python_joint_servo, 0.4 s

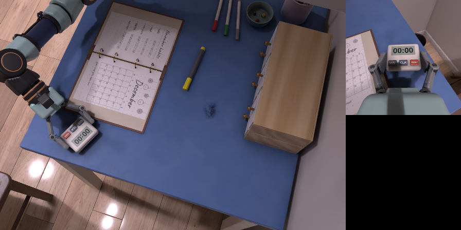R joints 100 -14 116 56 -85 107, 137 -328 26, 78 -34 -53, -40 -92 0, 77. Torso joints 254. Base. Camera 454 -524 922, -10 33 -94, 95 30 0
arm.servo_j([1.744, -0.247, 2.024, 0.975, -1.485, 1.867])
arm.gripper.move(0.077)
torso.move(0.254)
base.move(0.000, 0.000, 0.000)

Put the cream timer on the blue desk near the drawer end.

arm.servo_j([1.745, -0.250, 1.990, 0.972, -1.464, 1.837])
arm.gripper.move(0.068)
